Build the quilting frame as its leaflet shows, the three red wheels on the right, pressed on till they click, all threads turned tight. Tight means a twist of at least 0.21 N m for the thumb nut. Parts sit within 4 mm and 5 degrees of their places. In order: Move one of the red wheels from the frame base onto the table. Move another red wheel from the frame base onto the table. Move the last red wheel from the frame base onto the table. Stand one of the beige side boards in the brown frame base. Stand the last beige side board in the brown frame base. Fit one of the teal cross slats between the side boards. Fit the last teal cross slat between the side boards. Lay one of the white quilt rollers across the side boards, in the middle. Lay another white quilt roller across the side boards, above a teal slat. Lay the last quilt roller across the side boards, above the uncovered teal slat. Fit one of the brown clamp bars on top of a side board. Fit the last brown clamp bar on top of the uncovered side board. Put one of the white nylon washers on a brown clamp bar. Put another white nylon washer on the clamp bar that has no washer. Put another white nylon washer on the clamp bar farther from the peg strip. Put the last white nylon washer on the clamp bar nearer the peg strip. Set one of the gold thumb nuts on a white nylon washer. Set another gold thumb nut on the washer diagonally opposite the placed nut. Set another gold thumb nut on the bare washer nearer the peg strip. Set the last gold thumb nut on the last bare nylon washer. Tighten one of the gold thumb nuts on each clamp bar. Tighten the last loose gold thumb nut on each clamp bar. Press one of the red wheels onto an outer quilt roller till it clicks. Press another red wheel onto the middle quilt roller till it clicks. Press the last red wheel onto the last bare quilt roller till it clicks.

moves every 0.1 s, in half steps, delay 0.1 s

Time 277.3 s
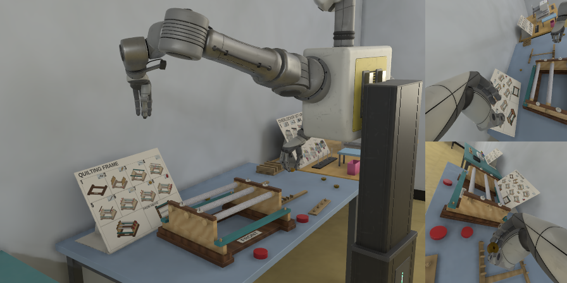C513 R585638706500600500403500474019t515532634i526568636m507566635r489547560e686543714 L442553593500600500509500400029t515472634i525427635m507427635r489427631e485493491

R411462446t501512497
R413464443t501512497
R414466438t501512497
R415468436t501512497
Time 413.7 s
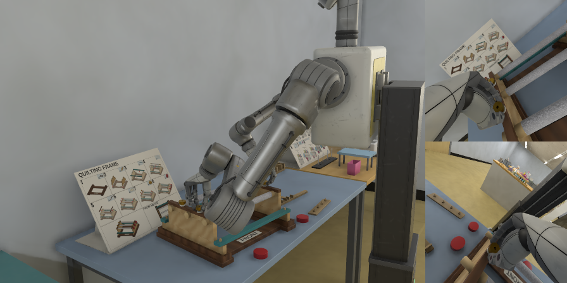C513 R551640667501600501579500438020t515532634i526567635m507569635r489544564e597549708 L484640600499600499566500425020t515469634i525433635m507432635r489456564e509601496

R502498499499606503500t500511497r500501497 L501496497503606497500t500489497r500499497e394378468
R502498499499606503500t500511498r500501498 L501498497501608497500t500490497r500499498
R500496500499606503500t500510498r500501499 L500498496501606497500t500490497m499506498
R501498502499604503500t500510498r500501499e583476507 L498498496501602497500t500490497r500498499
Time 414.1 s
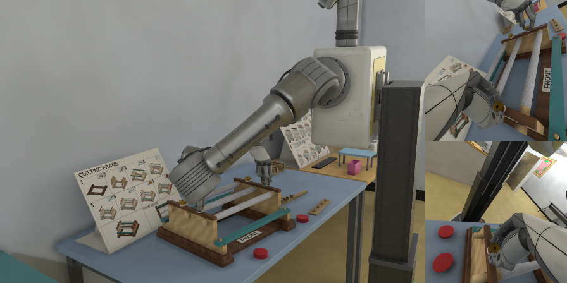C513 R551640667501600501514500401020t516532634i526567635m507569635r489546561e614546712 L484640600498600499496499400020t515468634i526433635m507432635r489455561e488577489

R503498501501600502500t500510497 L497498497501598497500t500490498e433394573
R503498501501594502500t500510497 L497496497501592497500t500490498
R500498500499590503500t500510497e585518486 L500496500500590496500t500490498
R499498498500590504500t500509497 L502496499498590496500t500490497
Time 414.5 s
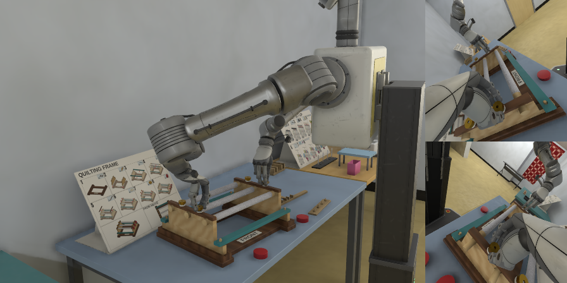C513 R551640667502600500446501416020t516533634i526568635m507569635r489546560e630542713 L484640600499600501433500426019t516468634i526433635m506432635r489453560e474556501

R501498497502590504500t500510498m499494498e605586454 L503496501499592498500t499490497
R500498496502592504500t500510498 L502496499499596498500t499490497
R500498496502598504500t500511497i499495499 L502496499497600499500t499490497
R501498497503604503500t500511497 L502496499498604501500t499490498e509494611
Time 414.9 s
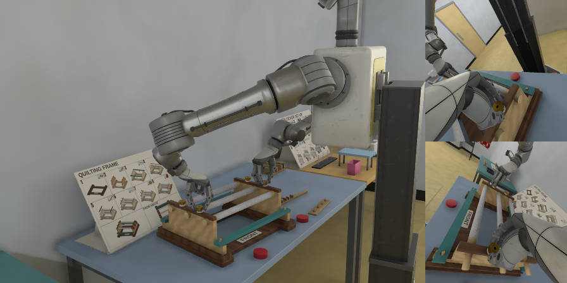C513 R551640667502600499406501466020t515532634i526567635m506568635r489546560e650557705 L484640600500600501401501483020t515468634i526433635m506433635r489453560e472556518

R501498497503608503500t500512497 L502496499498606501500t499490497m501505498
R501498497505608502500t500512497 L502496499498606501500t499490497
R499498498504608500500t500512497 L502498499498608501500t499490497e519490587
R499498498504602500500t499511497 L502498499498604501500t499490498
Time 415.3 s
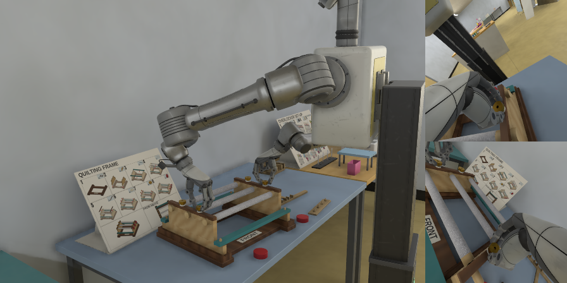C513 R551640667500600498405501532019t515532634i526567635m506567635r489546560e661587681 L484640600501600501412500547020t515469634i526433635m507432635r489453560e475555537

R500498496504586498500t499512497 L499496498499586503500t499490498
R500498496504564498500t499512497 L501496497499564503500t499490498
R498498496504534498500t499512497 L501498497498536501500t499490497
R500498496504512498500t499511497 Lt499490497
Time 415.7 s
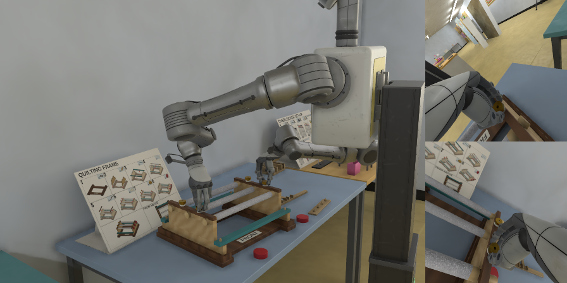C513 R551640667499600499444500583019t515532634i526567635m506567635r489546560e653607659 L484640600501600500459500591020t515468634i526433635m507432636r489453560e477553547

Rt499512497 Lt499492498i499503499m500505498
R501498497t499511497 Lt498494499m500504499
Rt499508498i499497499m500497499 Lt499496499i499502499m500503499
Rt500502500i500499500m500499500 Lt500498500i500501500m500501500
R499498498500498500500t500499500i500501500m500501500 Lt500500499i501500500m500500499
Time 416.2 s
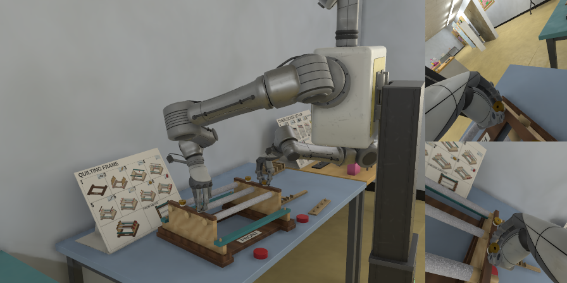C513 R551640667500600500446500584020t515532634i526567635m506568635r489546560e651608657 L484640600501600500461501592021t515469634i526432635m507432636r489453560e477553548

L502498499501498502500i500499500m500499500
R501500497500492500500i500501500m500501500 L502498499500492500500t500501500
R501500497500472500500t500499500i500501500m500501500 L502498499500472500500t500501500i499499500m500499500e498500496
R502500499500448500500t500497500i500504500m500504500 L501498497500448500500t499503501i500497500m500497500
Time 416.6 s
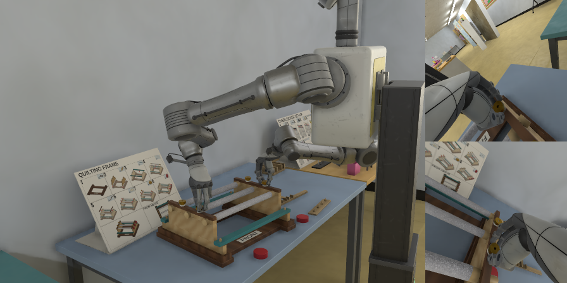C513 R551640667500600500442500581023t515530634i526568635m506569635r489546560e652608658 L484640600501600499456501590024t515470634i527431636m507430636r489453560e477553548

R502498499500422500500t499495500i500504500m500505500e548418595 L501498497500422500500t499503500i500496500m500496500
R502498499498404501500t500497500 L501498497500404500500t500502500
R501496497498396501500i500503500m500501500r500499503 L501498497502396499500i500497500m500498500r500502505e484512431
R501496497496392502500t500501500r500499505 L498500496502394499500i499499500
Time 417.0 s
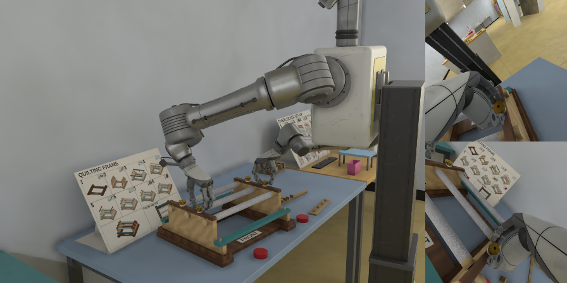C513 R551640667501600501407501536032t514526634i526572635m506574635r489546560e660593675 L484639601500600499414500551030t515473634i526427636m507427636r489453560e476554541

R501496497496392502500m501500500r500499507 L498498494502392499500r500501506
R502494499496394502500t500501500r500499506 L500498494502394499500r500501506e490506398
R502494499496400502500r500499505 L500498494502400499500r500501505
R502494504496406500500r500499504 L500500496504404498500r500501504
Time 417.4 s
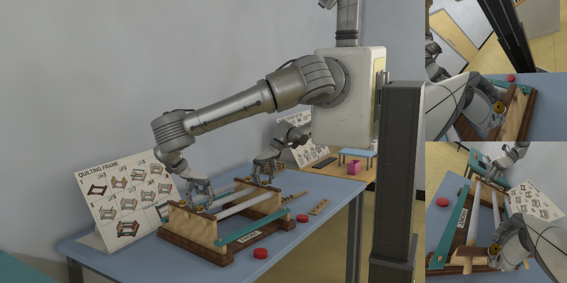C513 R551640666500600501408501460031t515527634i526574635m507574635r489545568e654564700 L484639600499600499403499477031t515473634i526426636m507426636r489456569e473556522

R502496506497410499500 L500500496504408498500r500501502e503498412
R502494504497412499500 L500500496503408501500
R501492497497408499500 L502500495503408501500e519524421
R500492494497402499500 L507498497504406500500e553586409
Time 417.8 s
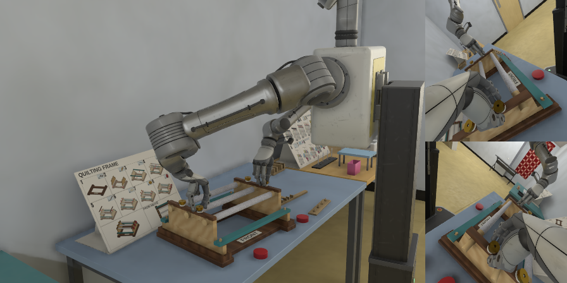C513 R551640668500600501451501413031t515527634i526574635m507574635r489544571e633542712 L483640600500600498437498422031t515473634i526426636m507426636r489457571e473555505

R500494494497398497500 L507498497504400500500e579624415
R500496494498396496500 L503498497503394501500e594634439
R500496496501392497500 L501498497503392503500
R499498498501392497500 L502500499502392504500
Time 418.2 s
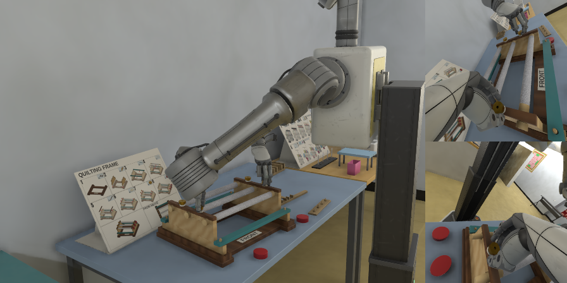C513 R552640667499600500522500402031t515527634i526574635m507574635r489544571e616543713 L484639600501600499505499400031t515473634i525426636m507426636r489457571e486575489

R499498498501392497500 L502500499500392504500
R501500497501392497500 L502500499500392504500
R501498497501392497500 L502498499500392504500
R501498497503392497500e424504478 L504498498499392503500
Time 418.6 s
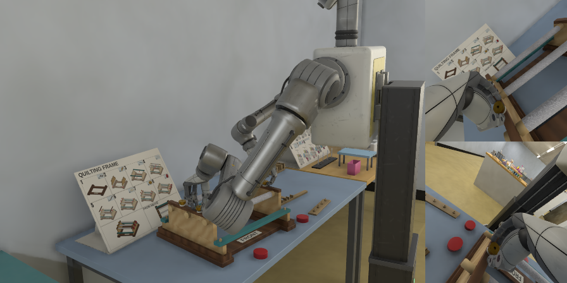C513 R551640667499600499578500438031t515527634i526574635m507574635r489544571e599547709 L484640600501600500566499425031t515473634i525426636m507426636r489457571e508600493

R499498498504398498500 L504498498497398503500
R499498498502418499500 L504498498497418503500e554534593
R501498497502442499500 L504498498497442503500
R500498496502470499500 L504498498497470503500
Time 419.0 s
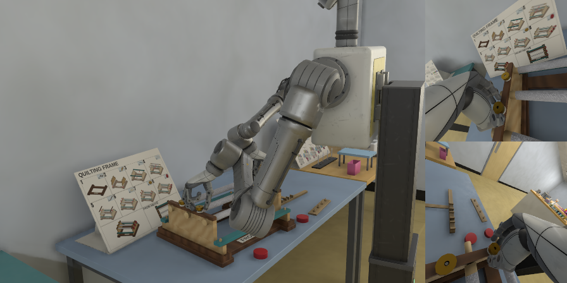C513 R551640667500600499600500507031t515527634i526574635m507574635r489544571e588548706 L484640600501600501599499490031t515473634i525426636m507426636r489457571e524612511

hold
hold
hold
Rt501504500i499497500m500497500 L501500497t500498501i500504500m500504500
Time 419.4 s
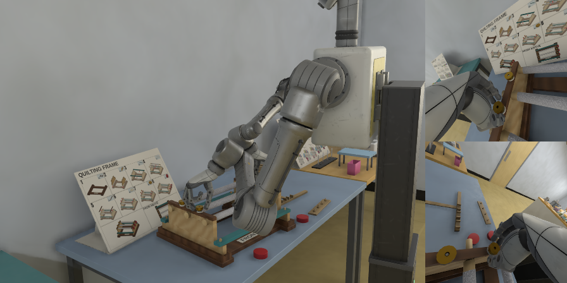C513 R551640667500600500599500515031t515527634i526574635m507574635r489544571e586548705 L484639600499600500600501498031t515473634i525426636m507426636r489457571e526613516

Rt501506500i499495500m500495500 Lt501496501i500506500m500506500
Ri500495500m500495500 Lt501495500i500506499m500506499
Rt500502500i500495500m500495500 L501498497500502500500t501494500i500506500m500506500
R502498499502502499500t500500499i500495500m500499500 Lt500499500i500505500m500503500
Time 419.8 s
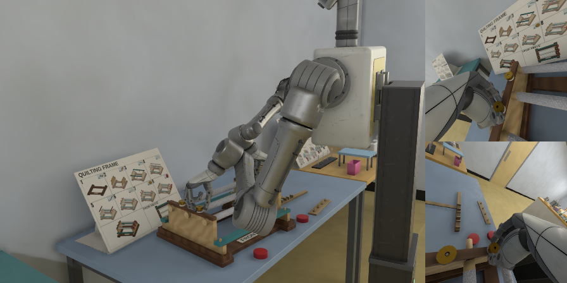C513 R551640667500600500599500515023t515531635i526570636m507570636r489544571e586548705 L484640600499600500600501498023t515470635i526432635m507431636r489457571e527613516

Rt500503499i500499499m500499499 L501498497500502500500t500495499i500501500m499502499
R501498497500504500500t501508498i500498499m500497498r500500499 L501500497500504500500t501490497i499502498m499504497r500500498
R501498497500508500500t501513497i499497498m500495498r500500497 L501500497500508500500t501486496i499505498m499505497r500500497
R502498499500526500500t501513497i499495499m499494498 L501498497500526500500t501487496m500505498r500500497
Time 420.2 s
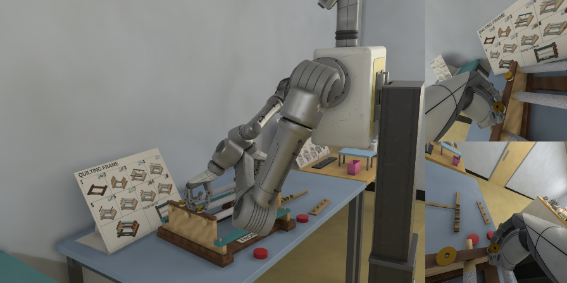C513 R551640667500600500599500513022t515531634i526568635m507569635r489544570e586548705 L484640600500600500600500495021t515469635i526432635m506433635r489457570e526613515

R501498497500550500500t501512497r500500497 L501498497500548500500t501488496r500500497
R501498497501576502500t501512497r500500497 L499498498500576500500t501488497r500500497e442464422
R501498497501594502500t501512497m500494498r500500497 L499498498502596499500t501489497i499506498r500500497
R501498497500604500500t501512497r500501497 L501496497502606499500t501488497i499505498r500500497e409426406
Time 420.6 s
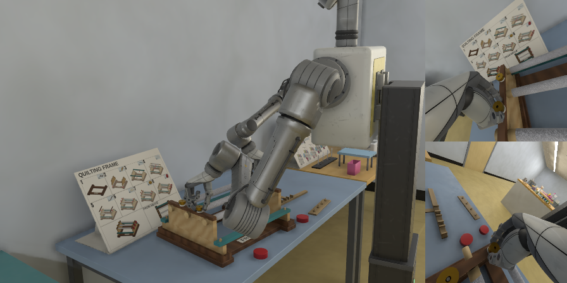C513 R551640667500600501596500472020t515532634i526568635m506569635r489544566e590548707 L484640600499600499590500456020t515469634i526433635m507433635r489457566e520610506

R501498497498606501500t501512497r500501497e567490520 L501496497501606497500t501488497r500499497
R502498499498606501500t501512497m500495498r500501497 L501496497501606497500t501488497r500499497
R503498501498606501500t501512497r500501497 L501496497503608497500t500488497
R503498501499608503500t501512497 L501496497503608497500t500488497r500499498
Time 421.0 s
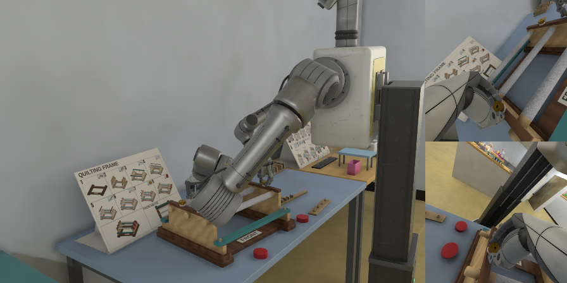C513 R551640667501600501550500413020t515532634i526568635m507569635r489545562e604547711 L484640600498600498534499406020t515469634i525432635m507433635r489456562e501593490

R502498499501606502500t501512497r500501498e589480511 L501496497503606497500t500488497
R503498501501604502500t500512497i499495498 L498496496503604497500t500489497r500499499
R503498501499602503500t500511497 L497498497500600496500t500489497r500498499e429394573
R503500501500598504500t500511497m500494498 L498496496499596498500t500489497
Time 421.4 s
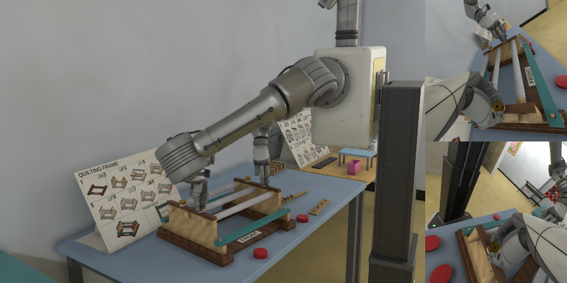C513 R551640667502600501477501403020t516533634i526569635m507569635r489546560e622543713 L484640600498600500460499408020t515468634i526432635m507433635r489454561e480566493

R502500499502592504500t500511497e585518486 L502494499501594497500t500489497
R500498496502590504500t500510497e599556472 L503496501498592496500t500489497i499506498
R500498496500590504500t500511497 L503496501498592496500t500489497
R500498496500592504500t500511497e604616433 L504496500499594498500t500489497
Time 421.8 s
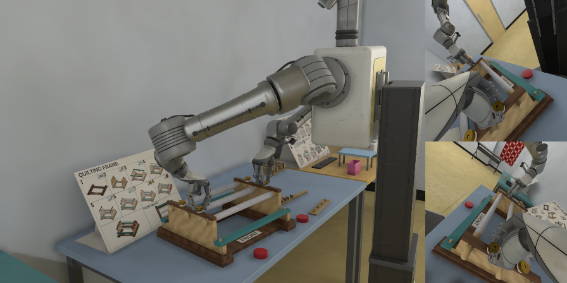C513 R551640667502600500421502438021t515532634i526568635m507569635r489546560e640546710 L484640600499600501412500453020t515468634i525432635m507433635r489453560e474557509

R500498496502598504500t500512497 L504496498500600500500t499489497
R501498497503606503500t500512497 L502496499498606501500t499489497
R501498497505608502500t500512497 L502496499498608501500t499489497e512490608
R500498500504608500500t500512497 L502496499498608501500t499489497i499506499
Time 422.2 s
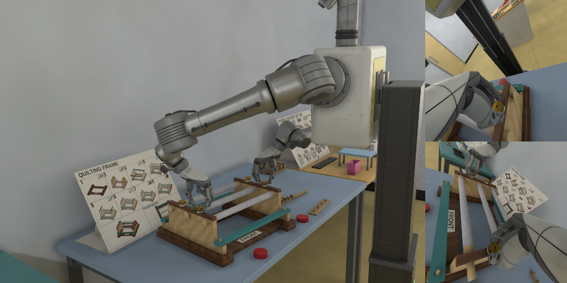C513 R551640667501600498400501505020t515532634i526568635m507568635r489546560e659572694 L484640600500600501403500522020t515468634i525432635m507433635r489453560e474557527

R499498498504608500500t500512497 L501496497498608501500t499489497
R499498498504604500500t500512497e451622377 L501496497496602502500t499489497e515484572
R499498498504586500500t500513497 L501496497497584503500t499489497
R499498498504562498500t500513496 L502496499499562503500t499488497
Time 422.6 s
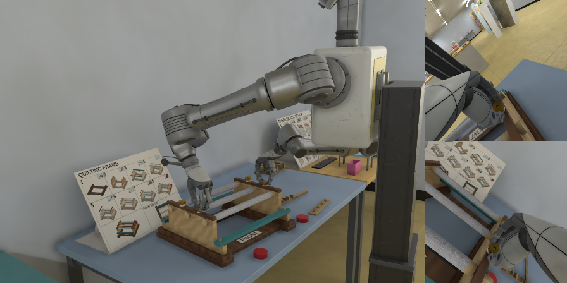C513 R551640667499600498424501565020t515531634i526567635m507568635r489546560e658600668 L484640600501600501437500577020t515469634i525433635m507433635r489453560e477555544

R501498497504532498500t500513497 L502496499498532501500t499488497
Rt500513496i499497499 L502496499498512501500t499488497
Rt500512497 Lt499488497
Rt500510498i500498500m499497499 Lt499489497
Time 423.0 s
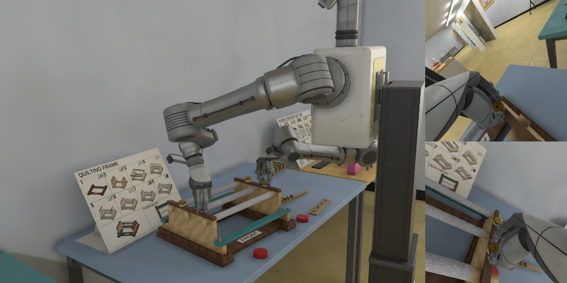C513 R551640667499600499445500584020t515531634i525567635m507568635r489546560e652608658 L484640600501600500461501592020t515469634i525432635m507433635r489453560e478554548

Rt500511498i500497500m499496499 Lt499489497
R499498498t500510498 Lt499489497
Rt500511497 Lt498489497
Rt500512497i499496499m500495498 Lt498489497
Rt500513496 Lt498489497
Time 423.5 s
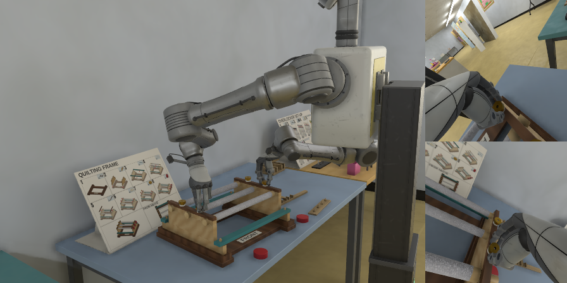C513 R551640667499600500445500584020t515531634i525567635m507568635r489546560e651608659 L484640600500600499461501592020t515469634i525432635m507433635r489453560e478554548

Rt500513496 Lt498489497
Rt500513496 L503494497t498489497
Rt500511497 Lt498490497
Rt500505499i500499499m500498499 L501496497t499495499i500502499m500502499
Rt500501500i500501500m500501500 L501496497502498499500t500500499i500499500m500499500
Rt500499500 Lt500501500
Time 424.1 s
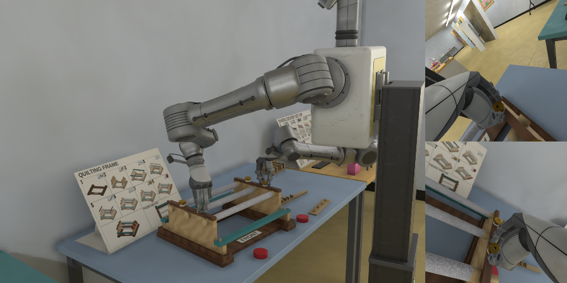C513 R551640667499600500445500584021t515530634i526567635m507568635r489546560e651608659 L484640600500600500461501592021t515469634i526432635m507433635r489453560e477553548

R501500497500498500500i500501500m500501500 L501498497500498500500m500499500
R501500497500480500500i500501500m500501500 L501498497500482500500t500501500i500499500m500499500
R502500499500458500500t500499500i500502500m500502500 L502498499500458500500t500502500i500498500m500498500
R502498499500432500500t499496500i500504500m500504500e543430584 L501498497500432500500t499503500i500496500m500496500
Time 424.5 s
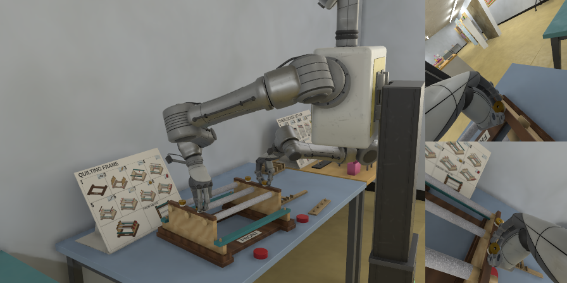C513 R551640667500600500441500581024t515529634i526569635m507570635r489546560e653607660 L484640600501600500456500590024t515471634i525431636m507431635r489453560e477554547

R502498499500408500500t499496500 L501500497500410500500e491510456
R501496497498396501500t500498500i500504500r500499503 L501498497500398500500t500501500i500497500m500496500r500502504
R501496497496392502500t500501500i500502500m500501500r500498506 L499498498500392500500m500498500r500501505
R500496496496392502500r500498508 L498498496502392499500r500501506e487510410
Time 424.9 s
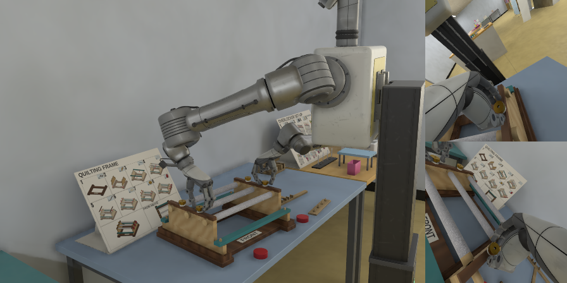C513 R551640667501600501403501524032t514526634i526574635m507573635r489546562e660588680 L484640600500600499409500541031t515473634i525426636m507426635r489454562e475556538

R501496497496392502500r500498507 L500498494502392499500r500501506
R502494499496400502500r500499505 L500498494502398499500
R503494503496408500500 L500500496504404498500r500502504e499506405
R503494503497412499500 L501498497504410498500
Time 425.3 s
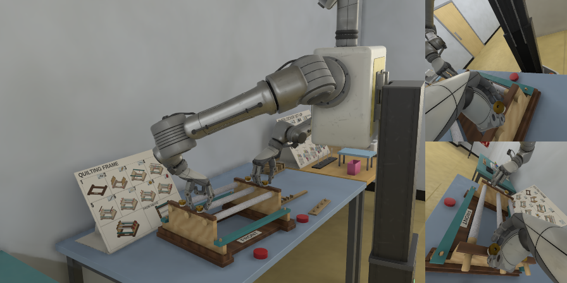C513 R551640666500600501413501452031t515527634i526574635m507574635r489543570e651559704 L484640600500600499405499468031t515473634i525426636m507426635r489456569e473558519

R502494506497412499500 L502498495503410501500
R501494502497412499500 L502500495503410501500
R500492494497406499500 L505500496504408500500e531544418
R501494491497400497500r500500501 L506498498504404500500e556586421
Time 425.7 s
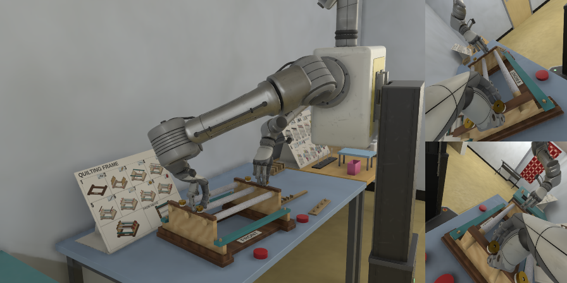C513 R551640668499600501458501409031t515527634i526574635m507574635r489543571e630540713 L483640600500600498444498417031t515473634i525426636m507426635r489457571e474558502

R501494493498396496500 L506498498503398501500
R500496496498394496500 L504498498503394501500
R501498497500392496500 L504500498503392503500
R501498497501392497500 L502500499502392504500
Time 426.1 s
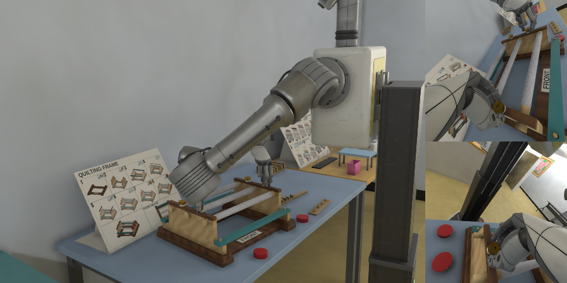C513 R551640667499600500531500405031t515527634i526574635m507574635r489543572e614543713 L484640600501600499514499401031t515473634i525426636m507426635r489457571e488578488

R501498497501392497500 L502498499500392504500
R501498497501392497500e410510477 L504498500500392504500
R499498498501392497500 L504498500500392504500
R501498497504392498500 L504498498497394503500
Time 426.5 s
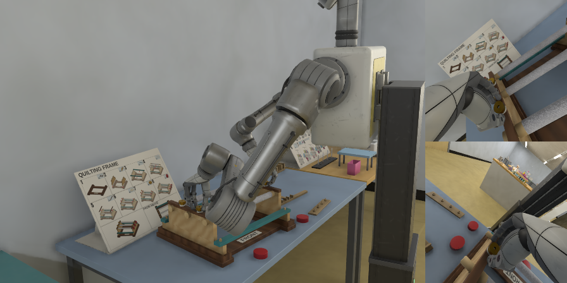C513 R551640667499600499589500454031t515527634i526574635m507574635r489543572e597547709 L484640600501600501579499439031t515473634i525426636m507426635r489457571e509601495

R501500497504408498500 L504500498497408503500
R501498497502428499500 L504498500497428503500
R501498497502456499500 L504498500497456503500
R501498497502482499500
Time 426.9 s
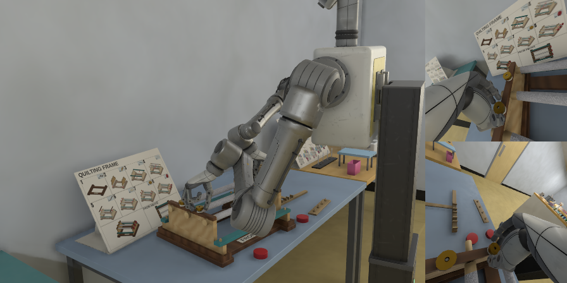C513 R551640667500600500600500508031t515527634i526574635m507574635r489543572e587548706 L484640600501600501600499490031t515473634i525426636m507426635r489457571e525612513

hold
L501498497498500501500
hold
Rt500502500m500499500 Li500502500m500501500
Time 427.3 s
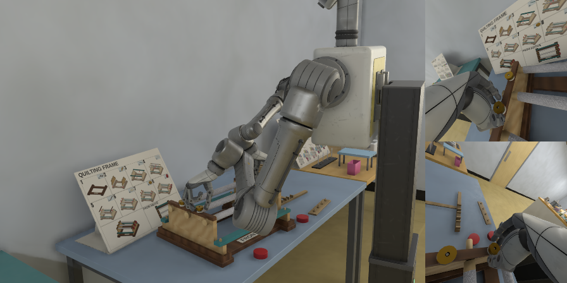C513 R551640667500600500599500516031t515527634i526574635m507574635r489543572e586548705 L484640600500600500600500498031t515473634i525426636m507426635r489457571e527613516

Rt501506500i500496500m500496500 Lt501496500i500505500m500505500
Rm500495500 Li500506500m500505500
Rt501505500i500495500m500495500 Lt501496501i500506500m500505500
R501498497500502500500t500500499i500495500m500495500 L501498497500502500500t500501500i500506500m500505500
